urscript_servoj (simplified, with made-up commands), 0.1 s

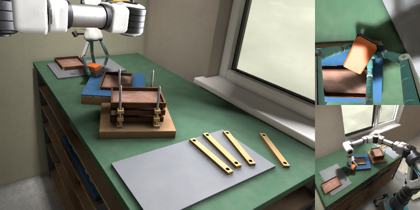R joints 86 54 -82 81 -98 95 -122, 588 -329 859, -5 -7 -100, 85 -53 0, 34, tips 0 -47 199, 6 10 194, -5 10 194. Torso joints 299. Base. Camera -606 -572 1290, 90 -4 -44, -1 -100 8
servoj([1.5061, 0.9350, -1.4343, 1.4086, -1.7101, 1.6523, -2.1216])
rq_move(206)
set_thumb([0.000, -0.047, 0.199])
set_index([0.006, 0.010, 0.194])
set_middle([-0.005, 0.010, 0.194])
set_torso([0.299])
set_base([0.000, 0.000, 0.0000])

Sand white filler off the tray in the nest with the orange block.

servoj([1.5117, 0.9754, -1.4407, 1.4403, -1.7034, 1.6495, -2.1289])
rq_move(227)
set_thumb([0.000, -0.009, 0.191])
set_index([0.003, -0.011, 0.188])
set_middle([-0.006, -0.015, 0.189])
set_torso([0.298])
set_base([0.000, 0.000, -0.0005])
